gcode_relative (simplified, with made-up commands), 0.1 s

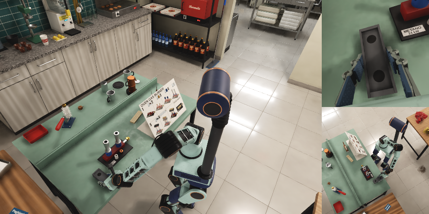R 490 286 28, 67 -23 -71, -33 -94 0, 53. Base. Camera -18 810 1199, 21 -72 -66, -96 -30 1

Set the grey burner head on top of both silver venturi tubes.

G91 G1 X0.0 Y0.0 Z0.0 A0.0 B0.0 C0.0 S43.7
